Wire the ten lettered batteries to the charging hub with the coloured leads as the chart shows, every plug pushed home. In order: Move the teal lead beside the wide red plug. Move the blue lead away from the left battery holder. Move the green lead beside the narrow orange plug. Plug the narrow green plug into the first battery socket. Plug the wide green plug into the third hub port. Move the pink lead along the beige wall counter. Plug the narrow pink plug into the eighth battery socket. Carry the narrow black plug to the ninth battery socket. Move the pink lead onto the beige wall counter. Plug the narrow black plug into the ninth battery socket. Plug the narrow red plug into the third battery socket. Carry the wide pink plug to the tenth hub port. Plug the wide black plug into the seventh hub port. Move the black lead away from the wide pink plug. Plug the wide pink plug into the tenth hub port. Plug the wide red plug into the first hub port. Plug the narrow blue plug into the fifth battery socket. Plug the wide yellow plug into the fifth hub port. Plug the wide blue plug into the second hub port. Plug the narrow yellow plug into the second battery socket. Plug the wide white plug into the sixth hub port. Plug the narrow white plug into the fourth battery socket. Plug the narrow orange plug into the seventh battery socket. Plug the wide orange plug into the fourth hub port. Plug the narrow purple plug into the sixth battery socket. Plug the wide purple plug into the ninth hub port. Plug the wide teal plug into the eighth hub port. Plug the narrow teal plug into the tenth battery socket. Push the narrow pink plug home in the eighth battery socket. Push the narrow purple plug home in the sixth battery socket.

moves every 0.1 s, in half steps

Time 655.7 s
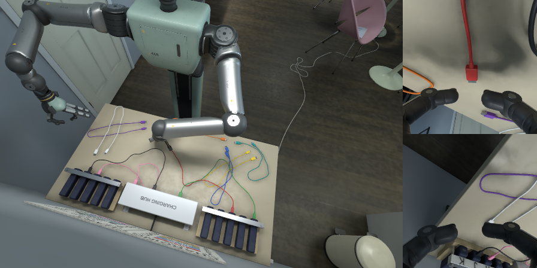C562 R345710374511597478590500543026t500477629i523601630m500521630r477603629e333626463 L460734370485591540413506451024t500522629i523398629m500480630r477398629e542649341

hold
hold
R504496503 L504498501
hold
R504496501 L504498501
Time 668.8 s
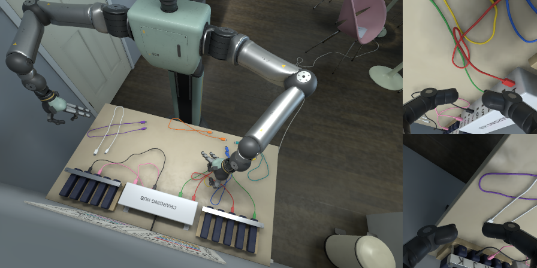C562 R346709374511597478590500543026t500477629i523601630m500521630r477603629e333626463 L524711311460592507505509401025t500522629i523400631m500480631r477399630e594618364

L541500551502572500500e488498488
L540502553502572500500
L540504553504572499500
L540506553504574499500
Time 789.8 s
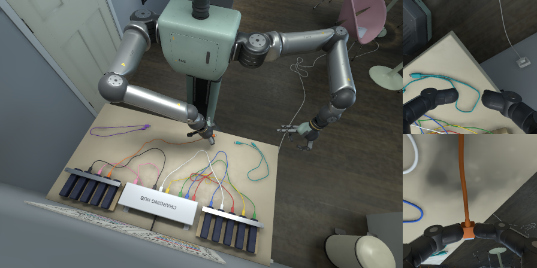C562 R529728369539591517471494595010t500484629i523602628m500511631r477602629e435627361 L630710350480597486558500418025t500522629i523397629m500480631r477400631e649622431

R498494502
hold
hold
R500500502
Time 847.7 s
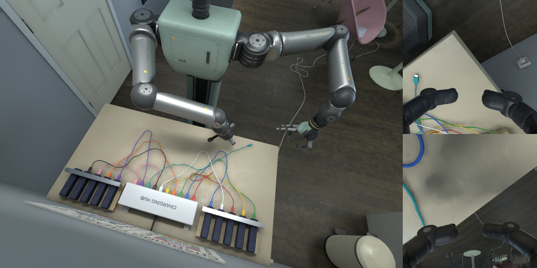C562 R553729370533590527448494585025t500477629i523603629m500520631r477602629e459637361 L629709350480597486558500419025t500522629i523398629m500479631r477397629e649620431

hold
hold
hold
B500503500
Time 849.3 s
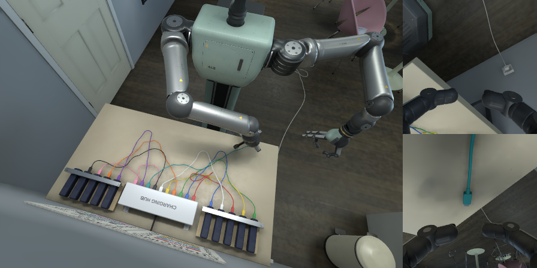C562 R585728361533590527449494586025t500477629i523603629m500520631r477602629e490637352 L661709342480597486558500419025t500522629i523398629m500479631r477397629e681620423

hold
hold
hold
hold
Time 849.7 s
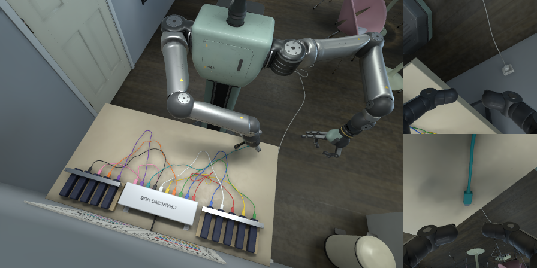C562 R585729361533591527448494585025t500477629i523603629m500520631r477602629e491637352 L662709341480597486558501419025t500522629i523398629m500479631r477397629e681620423

hold
R497514506
R499530508500502500500
R501538508500504500500
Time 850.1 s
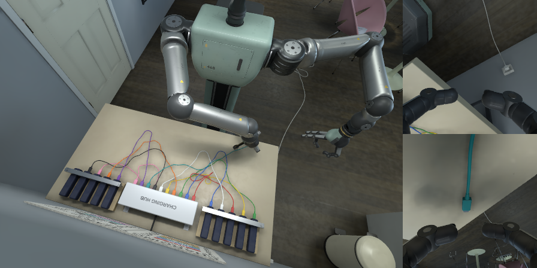C562 R585733362533590526449494586025t500477629i523603629m500520631r477602629e492639352 L661709342480597486558500419025t500522629i523398629m500479631r477397629e681620423

R499542508500504500500
R497540506
R498532502
R498524502
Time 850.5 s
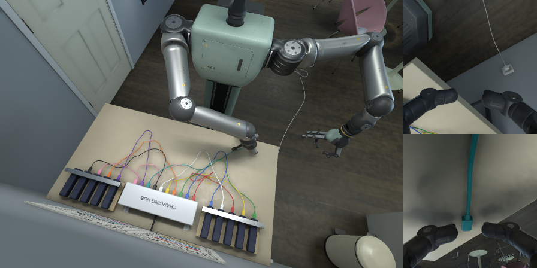C562 R585741362534590526450493587025t500477629i523603629m500520631r477602629e493644354 L661709341480597486558500419025t500522629i523398629m500479631r477397629e681620423

R498516502
R499506504
hold
hold
hold
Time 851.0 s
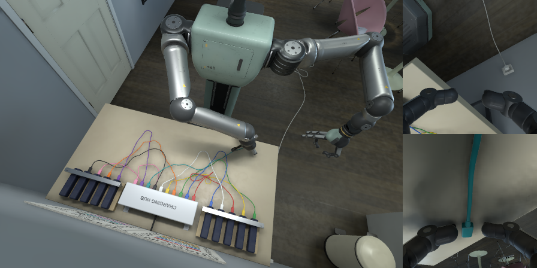C562 R585743362534590526451494587025t500478629i523603629m500520631r477602629e493646354 L661709341480597486558500419025t500522629i523398629m500479631r477397629e681620423

R500500502t500503500m500496500
R502500502t500505500m500495500
Rm500495500
Rm500495500
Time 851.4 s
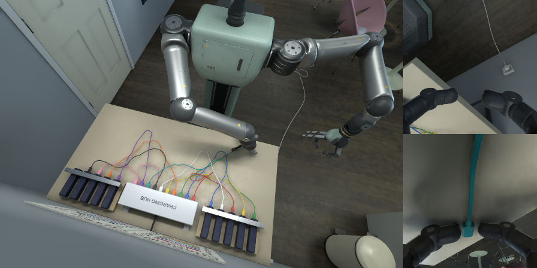C562 R586743362534590526451494587017t500482628i523603629m500516631r477602629e493646354 L661709341480597486558500419025t500522629i523398629m500479631r477397629e681620423

Rt500503501m500495500
Rm500495500
Rt500503500m500495500
Rt500504500m500495500
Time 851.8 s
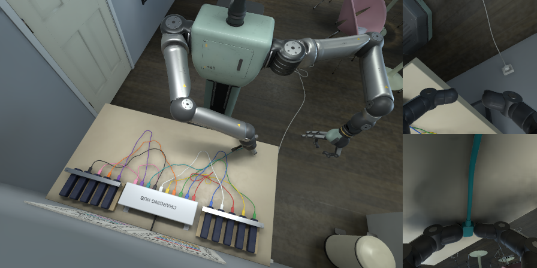C562 R586743362534590526451494587010t500484629i523603629m500511631r477602629e493646354 L661709341480597486558500419025t500522629i523398629m500479631r477397629e681620423

Rt500502498i500499501m500495497
Rt500508495i500495504m500485490r500496504
Rt500514490i500494505m500476481r500494505
Rt500513492i500494505m500480486r500494505
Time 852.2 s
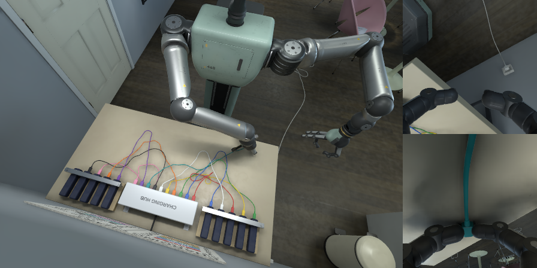C562 R586743362534590526451493587007t500485629i523598632m500510630r477599633e493646354 L661709341480597486558500419025t500522629i523398629m500479631r477397629e681620423

R500498502t500511494i500494505m500484490r500494505
Rt500508496i500494505m500487493r500494505
Ri500493505r500493505
Ri500493504r500494504
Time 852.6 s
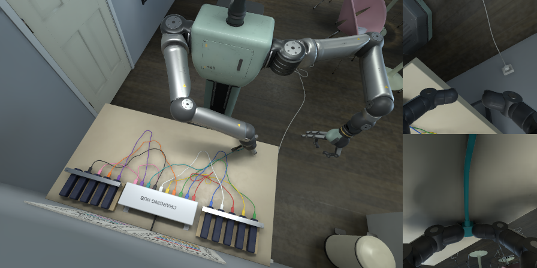C562 R586743362534590526451493587007t500485629i523592637m500510630r477591638e493646354 L661709341480597486558500419025t500522629i523398629m500479631r477397629e681620423

R500496502t500509495i500493504m500486492
R500494502t500511493i500493504m500483489r500496503
R500494502t500513492i500493504m500480487r500495503
R498494502t500514491i500493504m500478485r500496502
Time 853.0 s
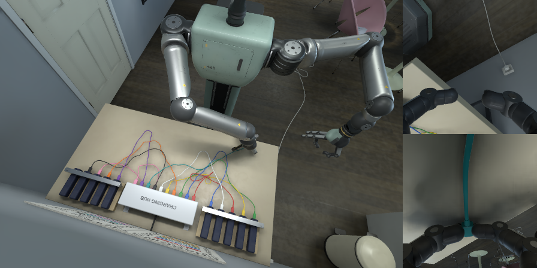C562 R586742363534590526451493587007t500485629i523588640m500509630r477586642e493645354 L661709342480597486558500419025t500522629i523398629m500479631r477397629e681620423

Rt500516489i500493504m500476482r500499500
Rt500518487i500493504m500474479r500499500
Ri500493504r500497502
R500498500t500519487m500473479r500495502
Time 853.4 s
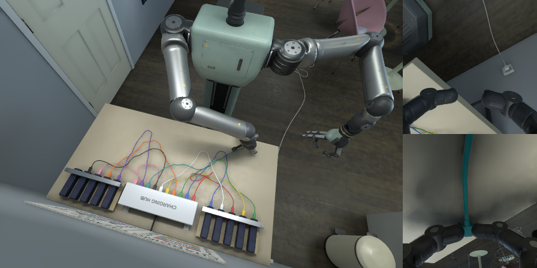C562 R586742363534590526451493587007t500485629i523586641m500509631r477584643e493645354 L661709342480597486558500419025t500522629i523398629m500479631r477397629e681620423

hold
hold
Rm500472478r500497501
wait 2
Ri500512492r500514492
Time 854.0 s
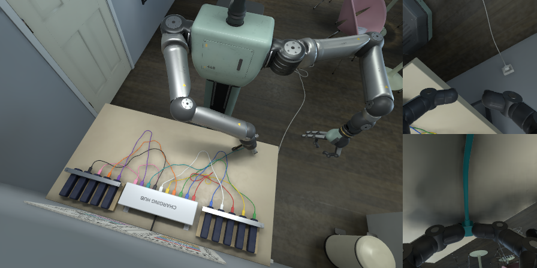C562 R586742362534590526451493587007t500485629i523586641m500510631r477578645e493645354 L661709342480597486558500419025t500522629i523398629m500479631r477397629e681620423

Ri500516488r500517490
Ri500516488r500517490
Ri500515487r500514490
Ri500506495r500511492
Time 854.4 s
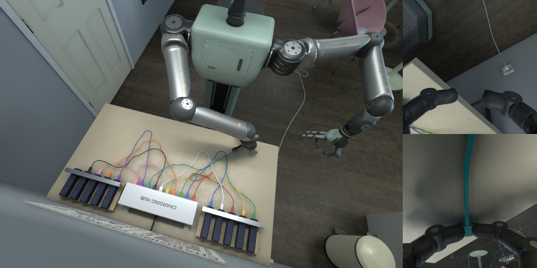C562 R586742362534590526451493587007t500485629i523604627m500510631r477598633e493645354 L661709341480597486558500419025t500522629i523398629m500479631r477397629e681620423

Ri500501499
hold
Ri500498502
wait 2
R478478497500506500500
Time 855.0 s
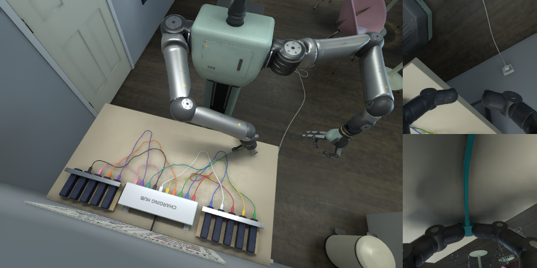C562 R586742362534590526451493587007t500485629i523603629m500510631r477603629e493645354 L661709341480597486558500419025t500522629i523398629m500479631r477397629e681620423

R457460489500514500500
R444458483498522500500
R441464487500526498500
R433468488500532498500
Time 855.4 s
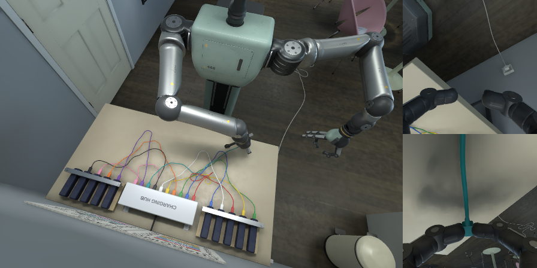C562 R575734359538590520464494593007t500485629i523603629m500510631r477603629e478642352 L661709341480597486558500419025t500522629i523398629m500479631r477397629e681620423

R429472487500534500500
R425470486500538500500
R421472488500542500500
R413470487500544500500e407482524
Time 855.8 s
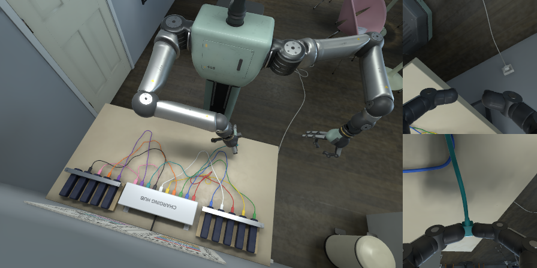C562 R559727355542590508493494600007t500485629i523603629m500510631r477603629e457640356 L661709341480597486558500419025t500522629i523398629m500479631r477397629e681620423

R413472487500542500500
R407474486500544500500
R403476485500544500500
R401478487500542500500
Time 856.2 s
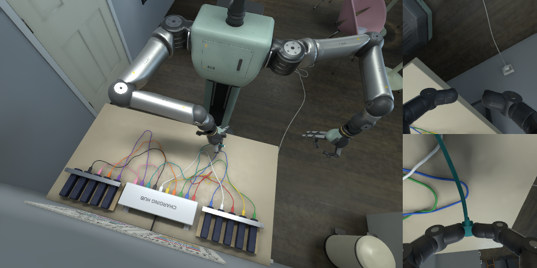C562 R538722352542590494526494596007t500485629i523603629m500510631r477603629e436637365 L661709341480597486558500419025t500522629i523398629m500479631r477397629e681620423

R397480488500540500500
R397484488500538500500e417482564
R395486488500538500500e420482571
R394486490500538500500e428484576
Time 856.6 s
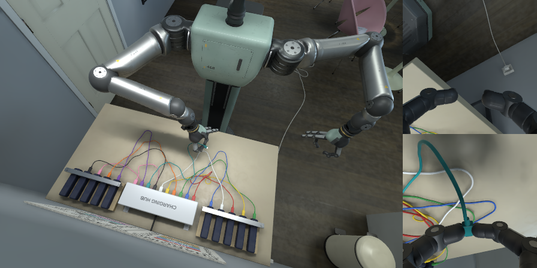C562 R516718348539590482554494584007t500485629i523603629m500510631r477603629e418633379 L661709342480597486558500419025t500522629i523398629m500479631r477397629e681620423

R392486491500538500500e433488583
R394488492500534500500e440490584
R396492494500532500500e448492585
R393494498500530500500e454490590
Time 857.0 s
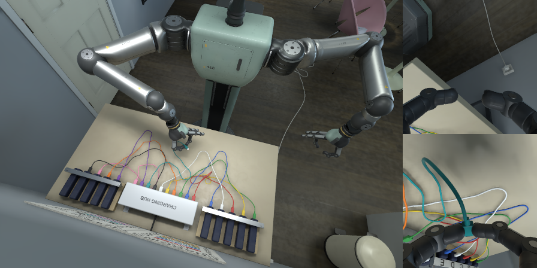C562 R492716346533590472574493567007t500485629i523603629m500510631r477603629e404631399 L661709342480597486558500419025t500522629i523398629m500479631r477397629e681621423

R393494500500530500500
R392496502500528500500
R392498504500526500500
R392498504500524502500
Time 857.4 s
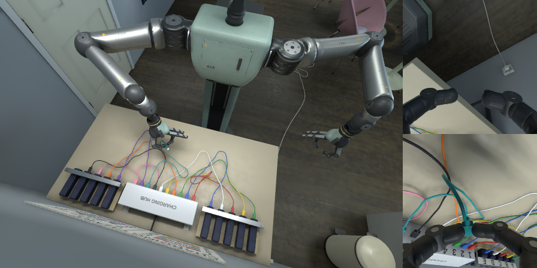C562 R468715346526590466587493549007t500485629i523603629m500510631r477603629e397630420 L661709342480597486558500419025t500522629i523398629m500479631r477397629e681620422

R394498504500524502500
R394498504500522500500
R392500504500522500500
R394500502500522500500
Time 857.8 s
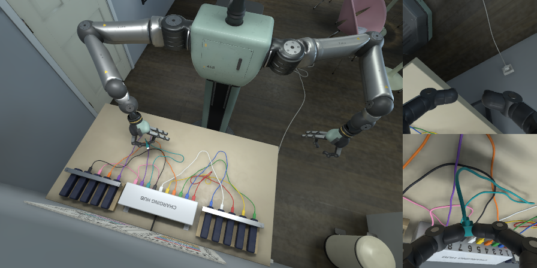C562 R445715347520590462594493534007t500485629i523603629m500510631r477603629e395630436 L661709342480597486558500419025t500522629i523398629m500479631r477397629e681620422

R395502500500520500500
R395504500500518502500
R395506500500516502500
R395506498498516500500
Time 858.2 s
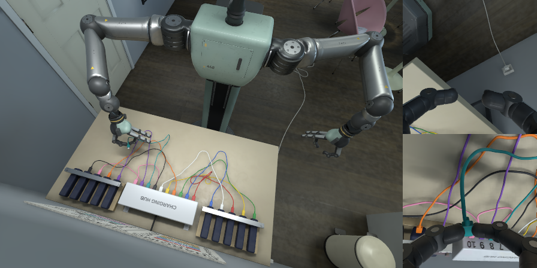C562 R421716347514591460598494520007t500485629i523603629m500510631r477603629e395630445 L661709342480597486558500419025t500522629i523398629m500479631r477397629e681620422

R395506498498516500500
R397508498500514502500
R397508498500512502500
R397508496500512500500
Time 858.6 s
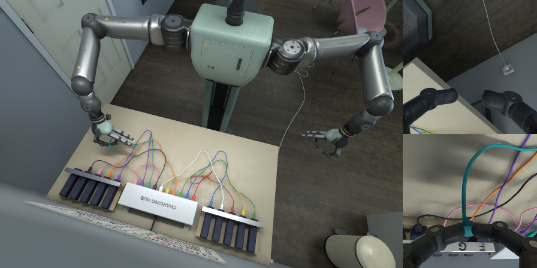C562 R398718346510590458599494510007t500485629i523603629m500510631r477603629e395630447 L661709342480597486558500419025t500522629i523398629m500479631r477397629e681620422

R399508497500514500500
R399508497500514502500
R406508494500512502500e496498471
R432514481500512500500e498496459
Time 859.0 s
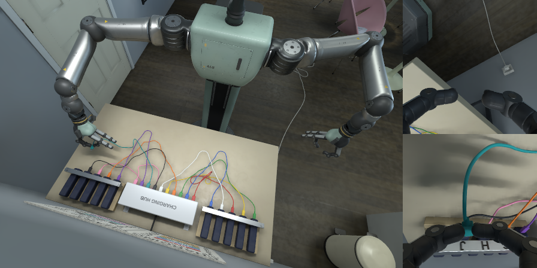C562 R377721345506590458600493501007t500485629i523603629m500510631r477603629e395630443 L661709342480597486558500419025t500522629i523398629m500479631r477397629e681620422

R457524467502514500500
R465542452504522501500
R464554444504530501500
R476548456504522501500
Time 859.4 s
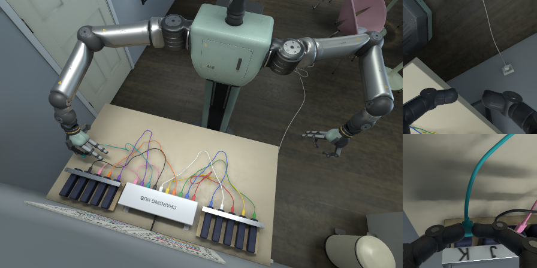C562 R367729335500591459599493485007t500485629i523603629m500510631r477603628e395633428 L661709342480597486558500419025t500522629i523398629m500479631r477397629e681620422

R488534472502512500500
R498514490
R500502498
hold
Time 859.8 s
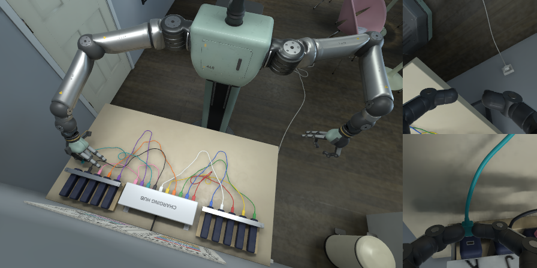C562 R365734331498592460598493479007t500485629i523603629m500510631r477603628e397635422 L661709342480597486558500419025t500522629i523398629m500479631r477397629e681620423

hold
hold
hold
R502498502
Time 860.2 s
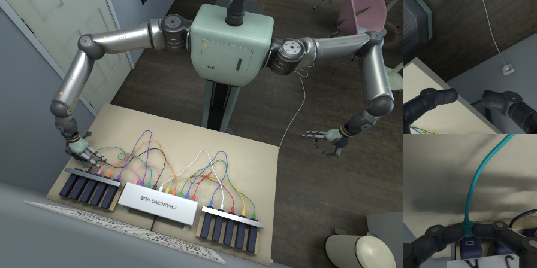C562 R365734331498592460598493479007t500485629i523603629m500510631r477603628e397635421 L661709341480597486558500419025t500522629i523398629m500479631r477397629e681620422

R504498503
hold
hold
hold
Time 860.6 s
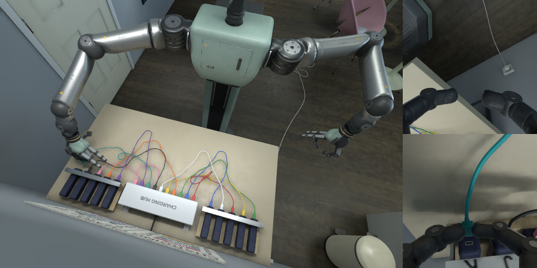C562 R366734331498592460598493479007t500485629i523603629m500510631r477603628e397635422 L661709342480597486558500419025t500522629i523398629m500479631r477397629e681620423

R498498490502502502500
R495498479504504503500
R495496479504504503500
R496498485
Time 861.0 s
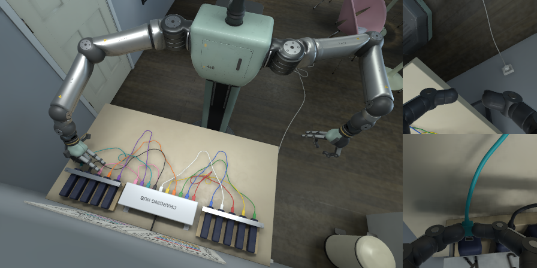C562 R365734327496593462597495477007t500485629i523603629m500510631r477603628e398635417 L661709341480597486558500419025t500522629i523398629m500479631r477397629e681620422

R497498491
R499498494
R499496496
R501498496
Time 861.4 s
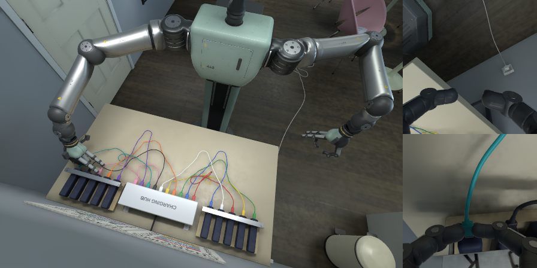C562 R364734326496593463597495477007t500485629i523603629m500509631r477603628e398636414 L661709342480597486558500419025t500522629i523398629m500479631r477397629e681620423

R500498498
R496498499
R497498495500496500500
R497496491500492500500
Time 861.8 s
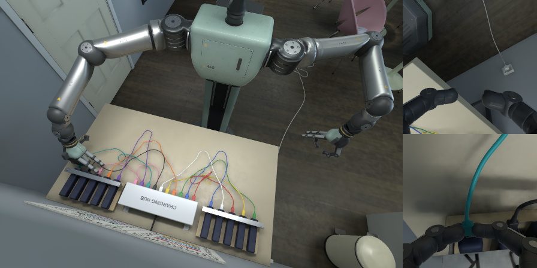C562 R364734325497593463598495479007t500485629i523603629m500510631r477603628e399636413 L661709342480597486558500419025t500522629i523398629m500479631r477397629e681620422

R496496485498492500500
R495496481
R495494479
R495494479
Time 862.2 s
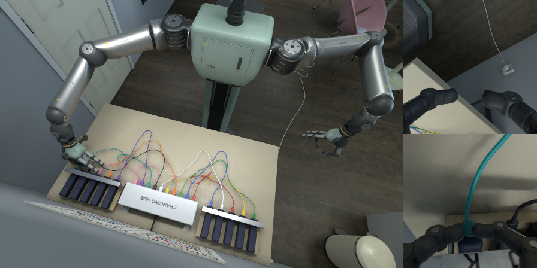C562 R364734325498593463598495481007t500486629i523603629m500510631r477603628e400636411 L661709342480597486558500419025t500522629i523398629m500479631r477397629e681620422

R495496479
hold
R495496481
R496496485
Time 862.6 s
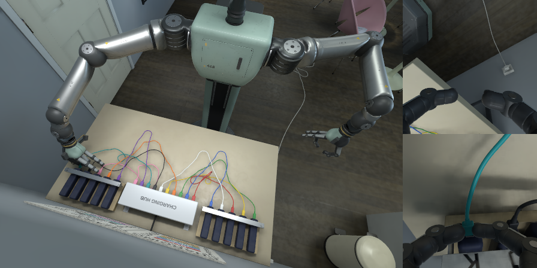C562 R364734325498593463598495481007t500486629i523603629m500510631r477603628e400636411 L661709342480597486558500419025t500522629i523398629m500479631r477397629e681620422

hold
hold
hold
R503500507491506503500
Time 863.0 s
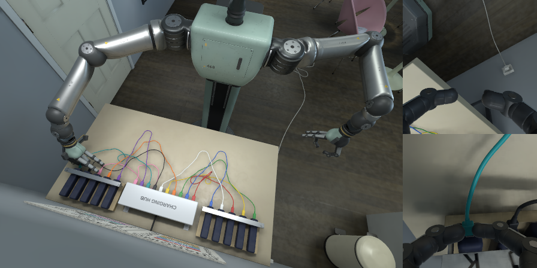C562 R364734325497593462598495481007t500485629i523603629m500510631r477603628e399636412 L661709342480597486558500419025t500522629i523398629m500479631r477397629e681620422

R510502526487512506500
R510502530491508505500
hold
hold
